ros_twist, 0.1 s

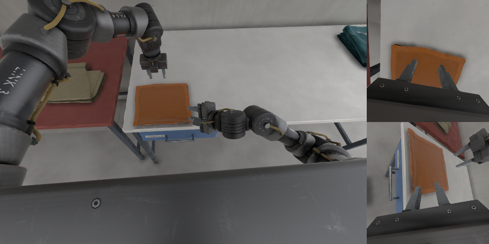R 439 -62 907, 59 54 -60, 67 8 74, 34. L 670 80 903, 14 0 -99, -2 -100 0, 55. Base. Camera 114 -5 1448, 47 -4 -88, -7 -100 0

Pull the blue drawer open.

right_twist: {linear: {x: 0.009, y: -0.068, z: -0.024}, angular: {x: 0.08, y: 0.13, z: -0.27}}
right_gripper: {position: 0.034}
left_twist: {linear: {x: 0.000, y: 0.000, z: 0.000}, angular: {x: 0.00, y: 0.00, z: 0.00}}
left_gripper: {position: 0.055}
cmd_vel: {linear: {x: 0.000, y: 0.000}, angular: {z: 0.00}}
